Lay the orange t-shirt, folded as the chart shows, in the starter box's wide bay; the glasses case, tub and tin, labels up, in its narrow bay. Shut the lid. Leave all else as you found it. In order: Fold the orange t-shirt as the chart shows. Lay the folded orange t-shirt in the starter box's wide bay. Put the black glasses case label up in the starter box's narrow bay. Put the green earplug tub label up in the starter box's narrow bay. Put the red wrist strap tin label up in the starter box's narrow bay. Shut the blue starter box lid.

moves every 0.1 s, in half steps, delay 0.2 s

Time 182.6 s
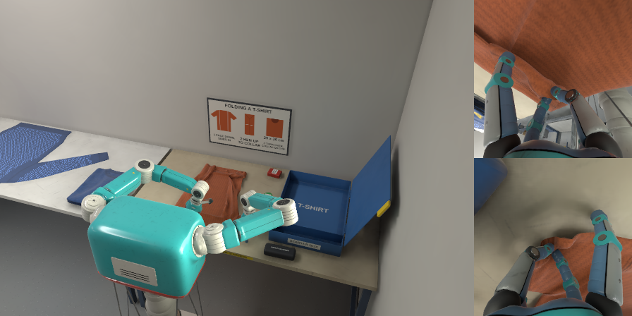C535 R512860601500600500402500520000t500494625i575500622m500506624r425500621e548776545 L437846612470595510590532470000t500504624i576500622m500491625r425500621e385780623

hold
hold
hold
hold
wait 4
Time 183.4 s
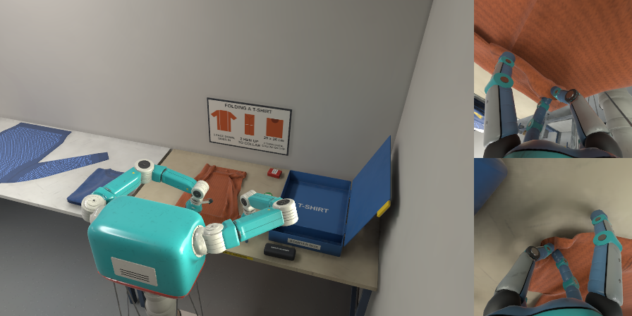C535 R512860601500600500402500520000t500494625i575500622m500506624r425500621e548776545 L437846612470595510590532470000t500504624i576500622m500491625r425500621e385780623

hold
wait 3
L501500497
L506504498
L510510497
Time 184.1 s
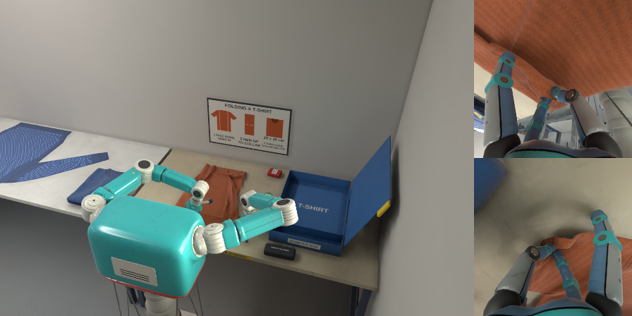C535 R512860601500600500402500520000t500494625i575500622m500506624r425500621e548776545 L437847612470595510590532470000t500504624i576500622m500491625r425500621e385780623

L513514496
L515518493499500498500
L515518495
L515516495499500498500
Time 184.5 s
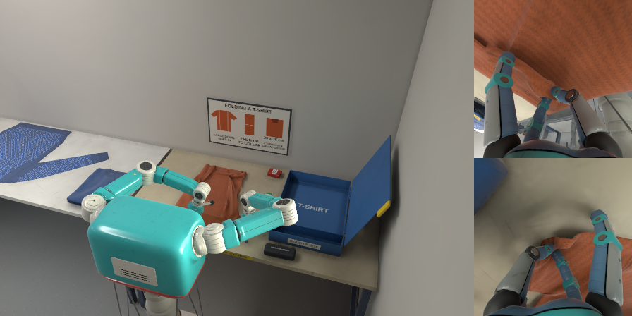C535 R512860601500600500402500520000t500494625i575500622m500506624r425500621e548776545 L440849612470595510590532470000t500504624i576500622m500491625r425500621e387782622

L517516495499500498500
L515516495499500498500
L513516496
L511512496499500498500
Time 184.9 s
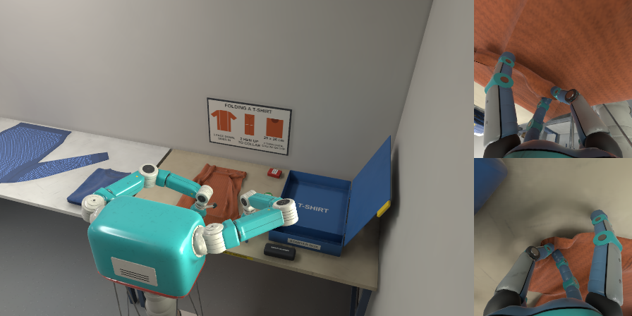C535 R512860601500600500402500520000t500494625i575500622m500506624r425500621e548776545 L443854611471595509590531470000t500504624i576500622m500491625r425500621e390785620

L507506496
L503502497
hold
L500498500
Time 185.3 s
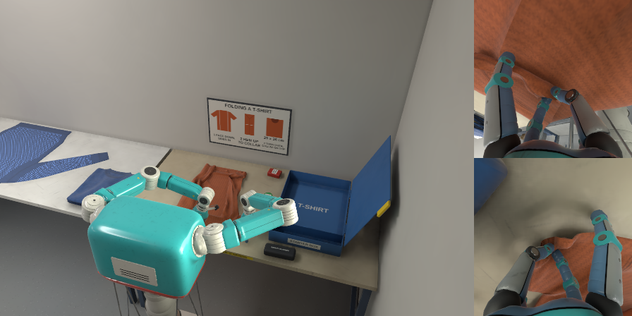C535 R512860601500600500402500520000t500494625i575500622m500506624r425500621e548776545 L445856610472595509591530470000t500504624i576500622m500491625r425500621e392787618

hold
Lt500470475m500542458
Lt500479483i505500497m500534471r495500498
L501498497t500497494i512500493m500512489r487500493
L503498497t500511499i515500491m500494497r483500490
Lt500514500i515500490m500491498r485500490
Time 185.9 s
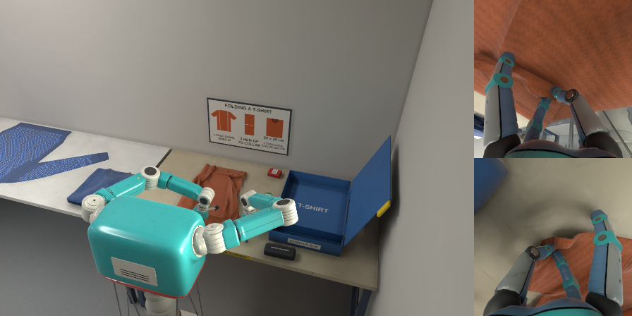C535 R512860601500600500402500520000t500494625i575500622m500506624r425500621e548776545 L445856610472595509591530470000t500504624i576500622m500491625r424500621e392787618

L502496499t500514501i511500492m500489500r490500493
Lt500507501m500493501r495500495
Lt500501501m500497501
Lt500498500m500501500
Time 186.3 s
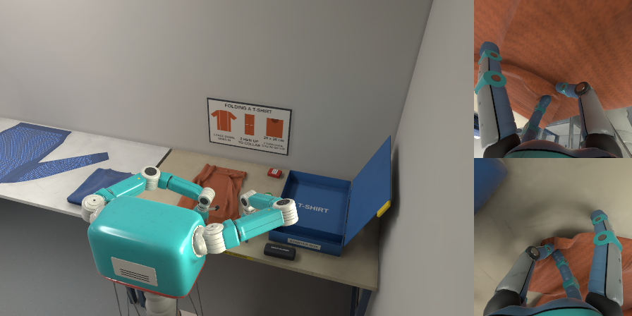C535 R512860601500600500402500520000t500494625i575500622m500506624r425500621e548776545 L446856610472595509591530470022t500518623i595500610m500484622r405500610e392787618

Lt500492496i499500501m500511495r499500499
Lt500487493i495500504m500519490r501500501
L504498499499500496500t500490495i493500505m500514493r504500503
L510500497498500492500t500505503i501500499m500492504r497500497
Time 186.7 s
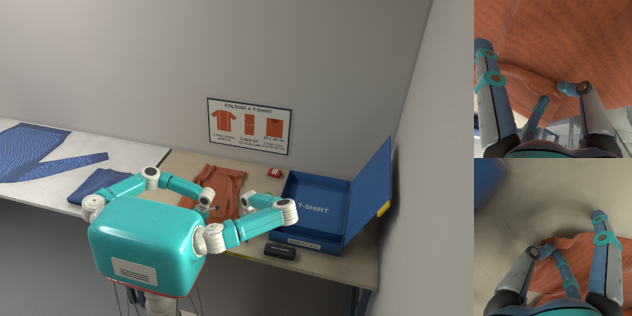C535 R512860601500600500402500520000t500494625i575500622m500506624r425500621e548776545 L446856610472595509591530470014t500514621i596500609m500487621r407500612e392787618

L517500495496500489500t500509505m500486507
L522500495496500487500t500509504i505500496m500486506r494500495
L523500495495500485500t500503501m500494502
L525500494495500483500m500499500
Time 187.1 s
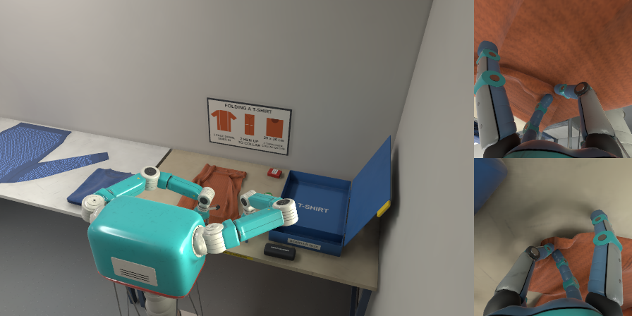C535 R512860601500600500402500520000t500494625i575500622m500506624r425500621e548776545 L449857609478597507592523469018t500516623i595500610m500485622r406500611e391788618

L525502494495500483500
L523502495495500485500m500501500
L517500495496500489500
L513500496498500492500m500501500
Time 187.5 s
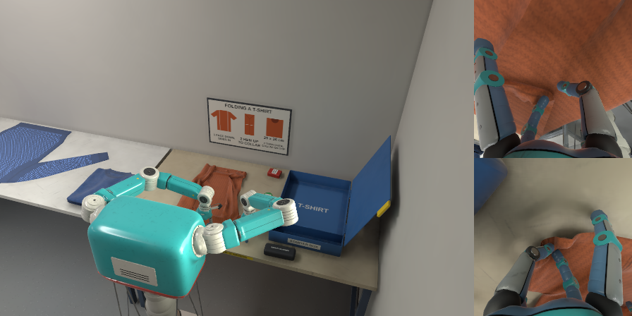C535 R512860601500600500402500520000t500494625i575500622m500506624r425500621e548776545 L454858608490599503594511469023t500518623i596500609m500482623r403500608e390789619

hold
L501498497499500498500
hold
hold
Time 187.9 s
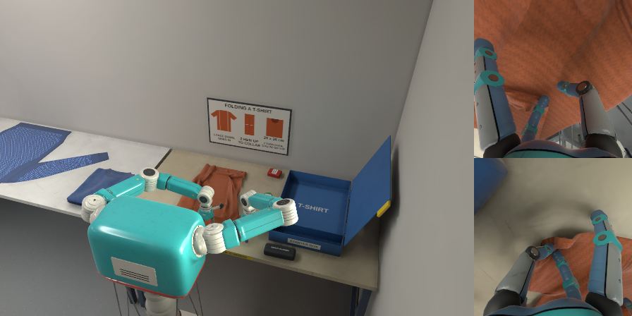C535 R512860601500600500402500520000t500494625i575500622m500506624r425500621e548776545 L457858608495600502595506469022t500518623i596500609m500483623r403500608e390790619

L500498500
L500496500
L501490497
L501480497
L502468499
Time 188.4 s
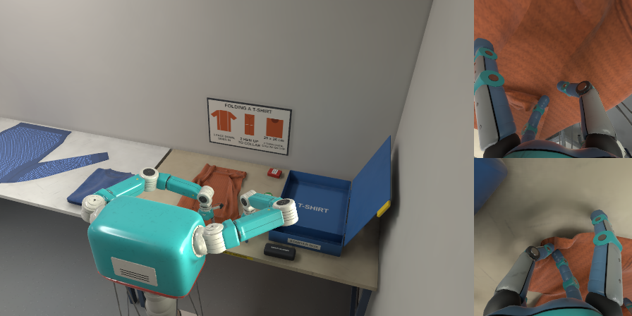C535 R512860601500600500402500520000t500494625i575500622m500506624r425500621e548776545 L457858608495600501595505469022t500518623i596500609m500483623r404500608e390789619

L500458500
L492454502
L482452508499500498500
L467454515499500496500
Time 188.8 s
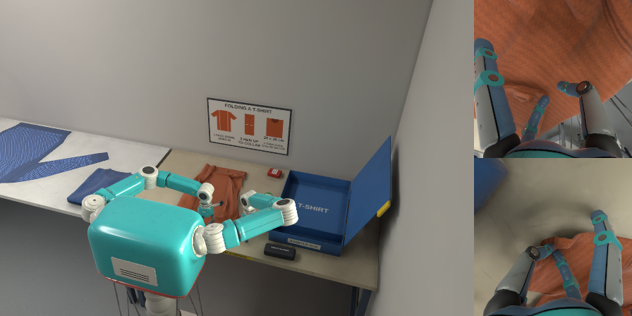C535 R512860601500600500402500520000t500494625i575500622m500506624r425500621e548776545 L457850608495600501595505469022t500518623i596500609m500483623r404500608e389785621

L451456524
L438462530499500498500
L433466534499500496500
L431474535
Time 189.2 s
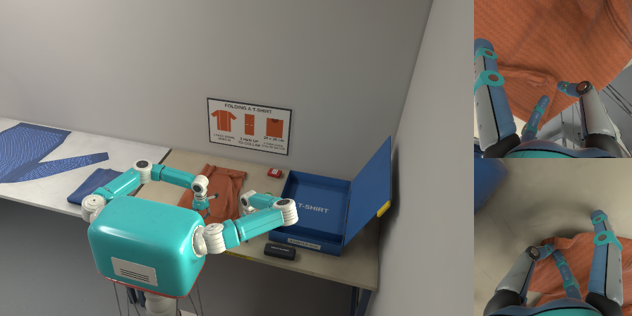C535 R512860601500600500402500520000t500494625i575500622m500506624r425500621e548776545 L448841612497600501595503469022t500518623i596500609m500483623r404500608e377780627

L433480534497500499500
L437486533
L441490533
L445492532500500500500
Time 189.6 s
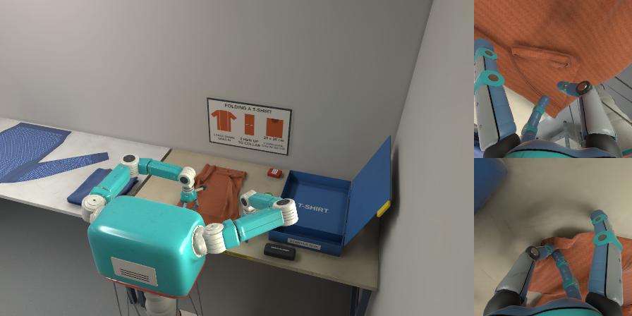C535 R512860601500600500402500520000t500494624i575500622m500506624r425500621e548776545 L433836620500600500595500469022t500518623i596500609m500483623r404500608e361777633

L445492532
L443494533
L443494533
L444494535
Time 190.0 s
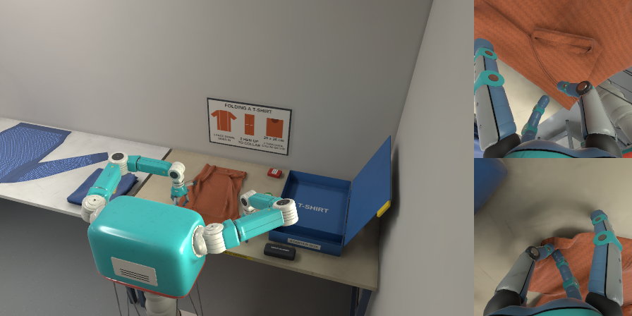C535 R512860601500600500402500520000t500494624i575500622m500506624r425500621e548776545 L421835628500600500595500469022t500518623i596500609m500483623r404500608e347776634

L444494535
L443494537
L443494537
L443494537
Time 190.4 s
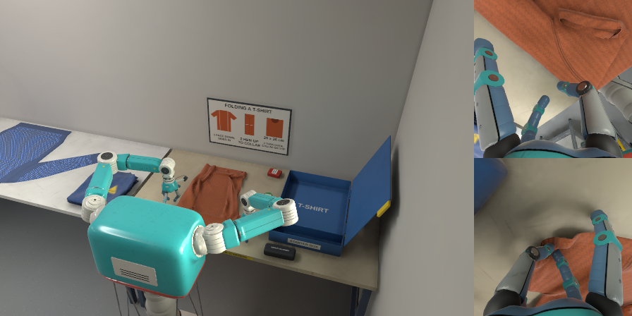C535 R512860601500600500402500520000t500494624i575500622m500506624r425500621e548776545 L408834635500600500595500469022t500518623i596500609m500483623r404500608e335776634

L443496537
L443496539
L443496539
L450498535
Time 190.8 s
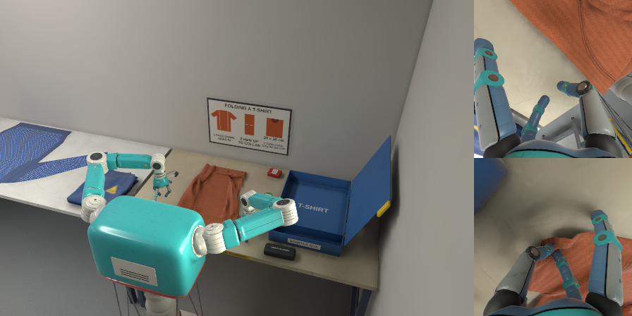C535 R512860601500600500402500520000t500494624i575500622m500506624r425500621e548776545 L395833644500600500595500469022t500518623i596500609m500483623r404500608e323775632

L460498527500500500500
L473496519
L481496512
L491498505
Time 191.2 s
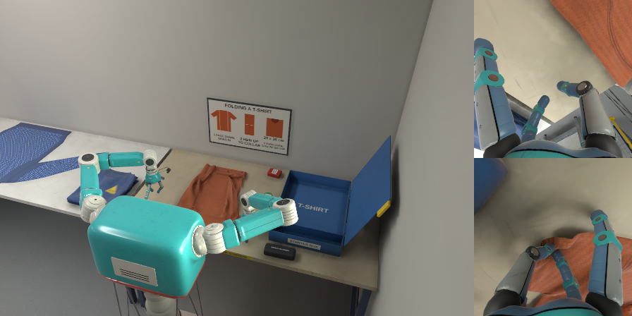C535 R512860601500600500402500520000t500494624i575500622m500506624r425500621e548776545 L385833651500600500595500469022t500518623i596500609m500483623r404500608e316775629

hold
hold
hold
hold
R497498499
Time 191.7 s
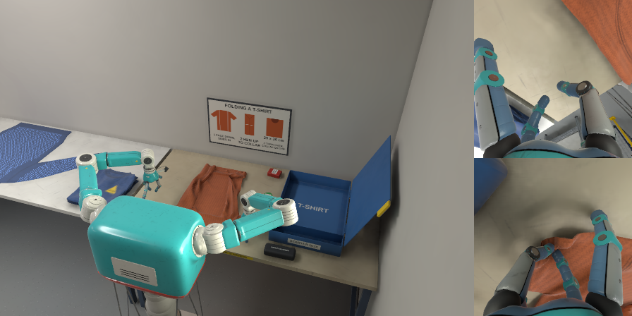C535 R512860601500600500402500520000t500494624i575500622m500506624r425500621e548776545 L383833652500600500595500469022t500518623i596500609m500483623r404500608e315775629

R497492497
R497482497500502500500
R496470495
R496462493500502500500
R496458493500504500500
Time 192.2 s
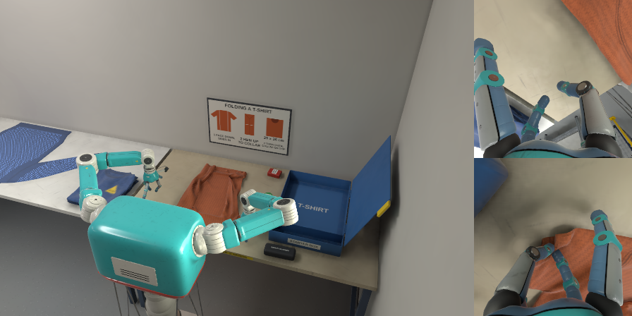C535 R511857601500600500402500521000t500494624i575500622m500506624r425500621e548774544 L383833653500600500595500469022t500518623i596500609m500483623r404500608e315775629

R494456494500504500500e501474491
R491456492500504500500e498470494
R491458492499504498500e500480494
R489458493499504498500e500484494
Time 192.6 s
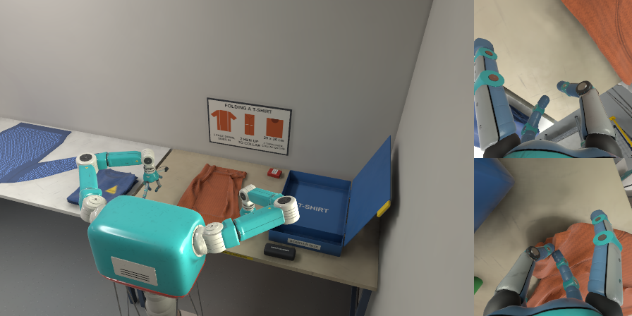C535 R510848599500600500403500524000t500494624i575500622m500506624r425500621e548768543 L383833653500600500595500469022t500518623i596500609m500483623r404500608e315774629

R484458495499504498500
R479458494499504496500
R473456496499504496500
R472458498499504496500
